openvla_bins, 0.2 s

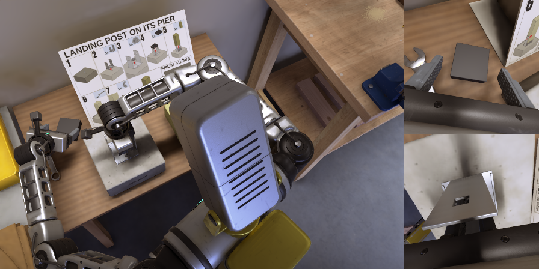R -250 39 1129, -7 43 90, -47 -81 34, 18. L -460 -15 1175, 4 -32 95, 99 15 1, 89. Base. Camera 1914, 7 -43 -90

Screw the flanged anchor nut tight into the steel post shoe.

128 128 128 124 151 175 28 128 128 128 128 128 128 206 128 128 128
